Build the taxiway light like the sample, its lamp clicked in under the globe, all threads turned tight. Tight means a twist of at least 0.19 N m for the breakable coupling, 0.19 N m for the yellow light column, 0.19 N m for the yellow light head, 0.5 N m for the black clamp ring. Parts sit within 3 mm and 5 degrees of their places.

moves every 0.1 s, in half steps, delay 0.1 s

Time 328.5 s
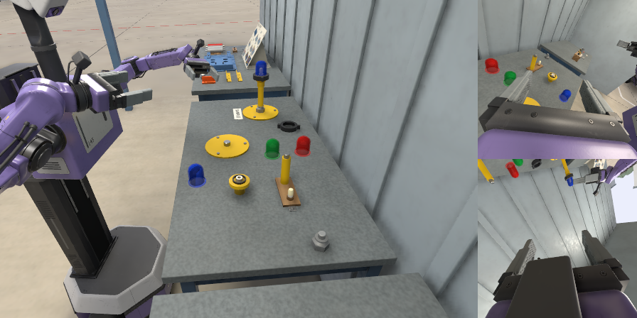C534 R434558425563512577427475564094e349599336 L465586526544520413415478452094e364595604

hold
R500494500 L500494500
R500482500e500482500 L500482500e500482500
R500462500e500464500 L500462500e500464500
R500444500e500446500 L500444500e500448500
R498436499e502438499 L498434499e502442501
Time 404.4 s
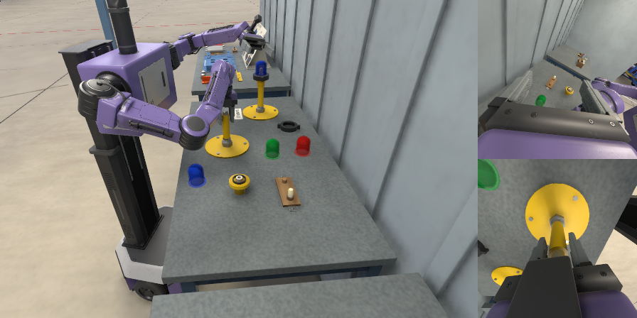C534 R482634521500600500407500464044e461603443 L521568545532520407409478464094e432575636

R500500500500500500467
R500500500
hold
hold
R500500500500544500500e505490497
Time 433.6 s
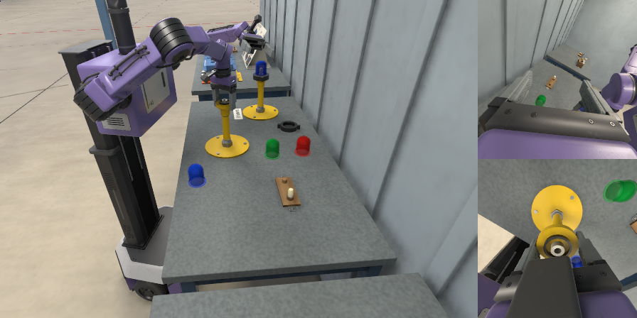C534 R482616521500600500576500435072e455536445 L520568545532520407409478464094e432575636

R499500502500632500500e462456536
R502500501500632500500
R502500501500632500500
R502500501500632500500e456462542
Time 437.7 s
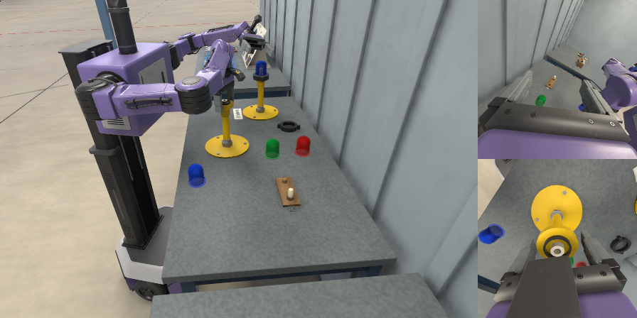C534 R482616521500600500536500593090e466571439 L521568545532520407409478464094e432575636

R500500500501370498500e499560512
R500500500501372498500
R500500500500372500500e495556517
R500500500500370500500e496536514
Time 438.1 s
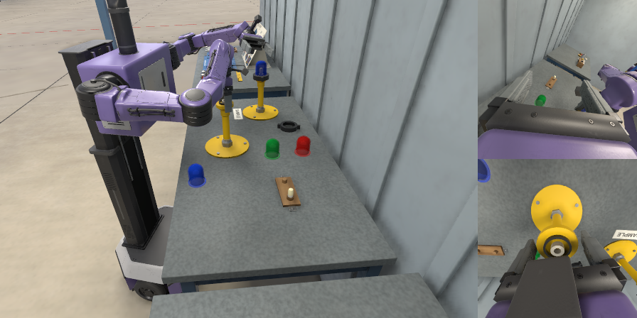C534 R482616521500600500460500592090e466581441 L521568545532520407409478464094e432575636

R498500499500370500500e497522510
R498500499500370500500e499504502
R498500499500370500500e499504502
R500500500500378500500e499504502
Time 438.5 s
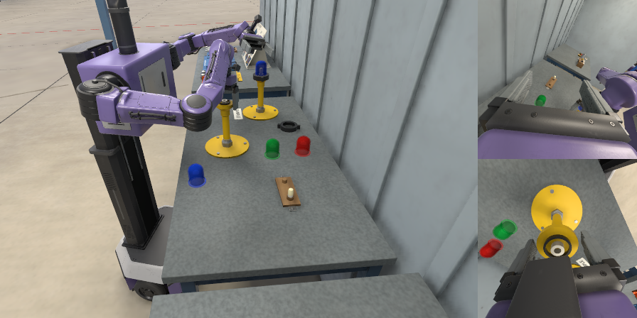C534 R482616521500600500407500536090e465586442 L521568545532520407409478464094e432575636

R500500500500414500500
R500500500500456500500
hold
R500500500500498500460
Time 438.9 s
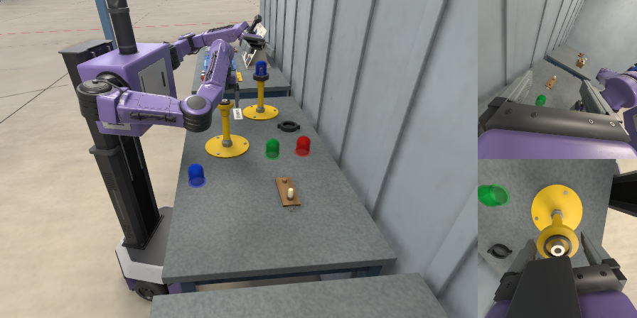C534 R482616521500600500401500489090e465587443 L521568545532520407409478464094e432575636

R500500500500500500460
R500500500500500500460
R500500500501500498490
R500500500500500500490
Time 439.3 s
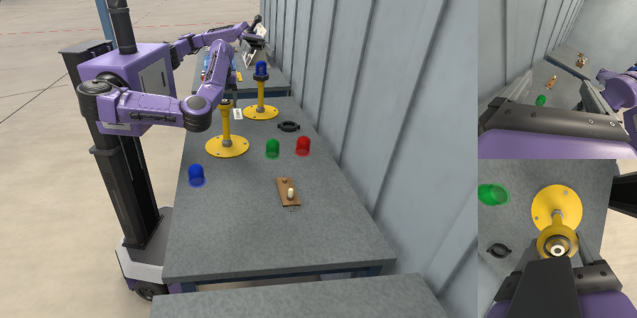C534 R482616521500600500401500489073e465587443 L521568545532520407409478464094e432575636

R501500498500500500490
hold
hold
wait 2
R500500500500544500500
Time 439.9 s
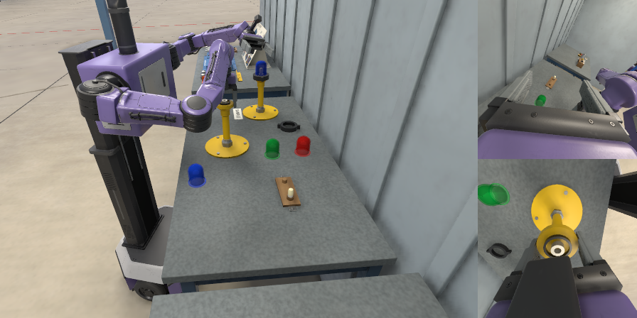C534 R482616521500600500401500489073e465587443 L521568545532520407409478464094e432575636

R500500500500588500500
R500500500500622500500e506442485
R500500500500630500500e504446486
R500500500500630500500
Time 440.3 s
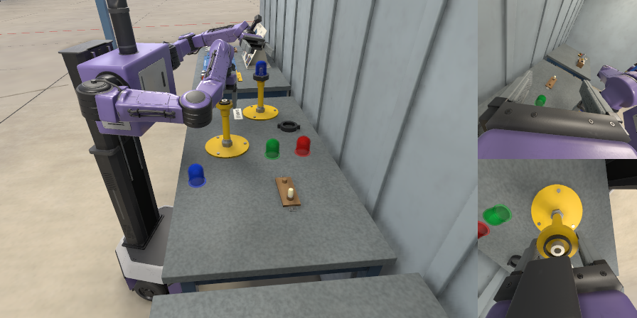C534 R482616521500600501404500529073e466582441 L521568545532520407409478464094e432575636

R498500499500632500500e500446492
R498500499500632500500
R498500499500630500500
R498500499500630500500e494440498
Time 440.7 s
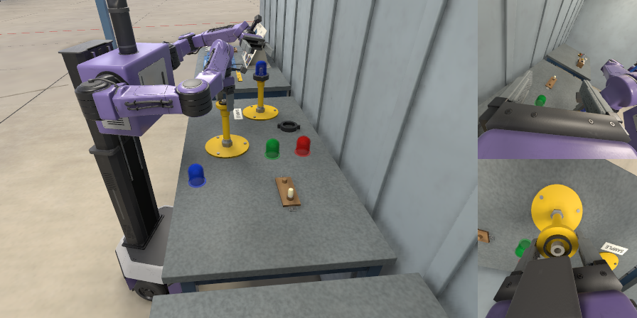C534 R482616521501600500453500589073e466572439 L521568545532520407409478464094e432575636

R498500499500630500500
R498500499500632500500e491446504
R498500501500630500500
R498500501500630500500e486444505
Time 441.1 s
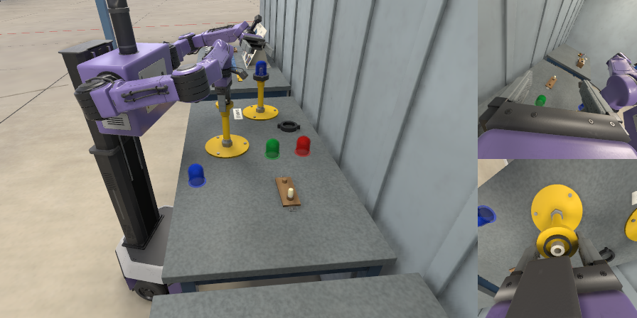C534 R482617521500600500530500595073e465561439 L521568545532520407409478464094e432575636

R499500502500630500500
R499500502500630500500e483446510
R499500502500630500500
R499500502500632500500e478444515
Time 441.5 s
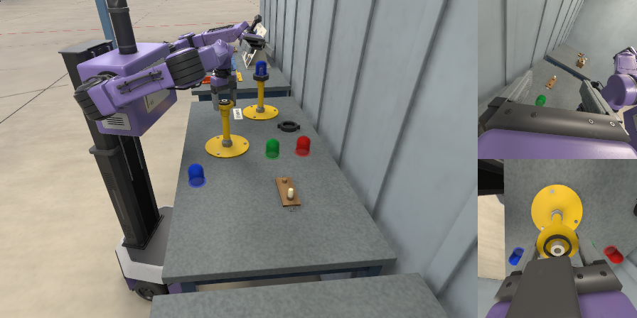C534 R482617521500600500589500546073e462551440 L521568544532520407409478464094e432575636

R499500502500632500500
R499500502500632500500e472444522
R499500502500630500500
R499500502500630500500e468450527
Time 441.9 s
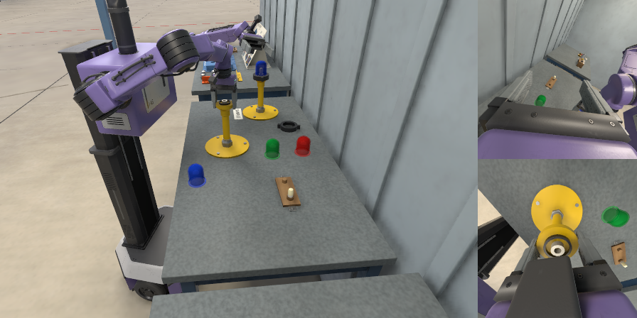C534 R482617521500600500595500469073e458541443 L520568544532520407409478464094e432575636

R501500502500630500500
R501500502500630500500e464452534
R501500502500630500500
R502500501500630500500e459456537
